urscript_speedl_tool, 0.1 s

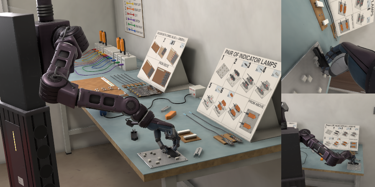R 58 594 1426, 24 87 -43, 92 -7 38, 20, tips 12 22 104, 20 56 105, 5 53 106, -9 36 47, -18 35 43. Base. Camera 615, -2 26 96, 100 7 0

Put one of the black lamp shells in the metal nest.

speedl(in_tool([-0.002, -0.004, 0.003, 0.00, 0.00, 0.00]), a=5)
rq_move(240)
set_thumb([0.000, 0.000, 0.000])
set_index([0.000, 0.000, 0.000])
set_middle([0.000, 0.000, 0.000])
set_ring([0.000, 0.000, 0.000])
set_little([0.000, 0.000, 0.000])
set_base([0.000, 0.000, 0.00])
